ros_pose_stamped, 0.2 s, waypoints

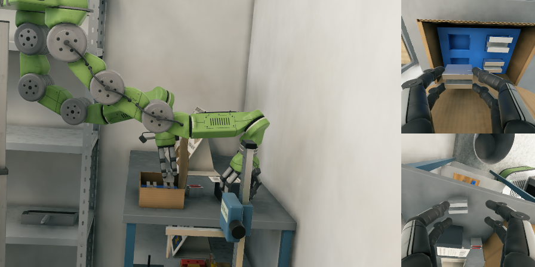R 628 -352 84, 3 25 -97, -99 11 0, 66, tips 18 -41 147, 18 41 147, -18 41 147, -18 -41 147. L 486 -119 114, 16 -7 -98, 40 92 0, 49, tips 19 14 147, 18 -51 147, -18 -51 147, -18 14 148. Base. Camera -371 -1724 537, 51 84 -15, 86 -51 8
right_pose: {position: {x: 0.6276, y: -0.3521, z: 0.0843}, orientation: {x: -0.663, y: 0.738, z: 0.083, w: 0.092}}
right_gripper: {position: 0.0660}
right_thumb: {thumb_x: 0.0184, thumb_y: -0.0414, thumb_z: 0.1468}
right_index: {index_x: 0.0184, index_y: 0.0406, index_z: 0.1466}
right_middle: {middle_x: -0.0184, middle_y: 0.0406, middle_z: 0.1466}
right_ring: {ring_x: -0.0184, ring_y: -0.0406, ring_z: 0.1465}
left_pose: {position: {x: 0.4858, y: -0.1190, z: 0.1144}, orientation: {x: 0.202, y: 0.975, z: -0.018, w: 0.087}}
left_gripper: {position: 0.0490}
left_thumb: {thumb_x: 0.0185, thumb_y: 0.0137, thumb_z: 0.1471}
left_index: {index_x: 0.0184, index_y: -0.0514, index_z: 0.1466}
left_middle: {middle_x: -0.0184, middle_y: -0.0510, middle_z: 0.1470}
left_ring: {ring_x: -0.0184, ring_y: 0.0142, ring_z: 0.1481}
base: {forward: 0.0000, left: 0.0000, turn_left: 0.000}

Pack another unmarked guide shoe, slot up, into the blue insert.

right_pose: {position: {x: 0.6275, y: -0.3523, z: 0.0842}, orientation: {x: -0.662, y: 0.739, z: 0.085, w: 0.091}}
right_gripper: {position: 0.0666}
right_thumb: {thumb_x: 0.0184, thumb_y: -0.0410, thumb_z: 0.1467}
right_index: {index_x: 0.0184, index_y: 0.0406, index_z: 0.1467}
right_middle: {middle_x: -0.0184, middle_y: 0.0406, middle_z: 0.1467}
right_ring: {ring_x: -0.0184, ring_y: -0.0407, ring_z: 0.1467}
left_pose: {position: {x: 0.4941, y: -0.1295, z: 0.0692}, orientation: {x: 0.201, y: 0.976, z: -0.020, w: 0.086}}
left_gripper: {position: 0.0343}
left_thumb: {thumb_x: 0.0184, thumb_y: 0.0048, thumb_z: 0.1439}
left_index: {index_x: 0.0184, index_y: -0.0376, index_z: 0.1469}
left_middle: {middle_x: -0.0184, middle_y: -0.0364, middle_z: 0.1472}
left_ring: {ring_x: -0.0184, ring_y: 0.0041, ring_z: 0.1448}
base: {forward: 0.0003, left: 0.0000, turn_left: 0.000}
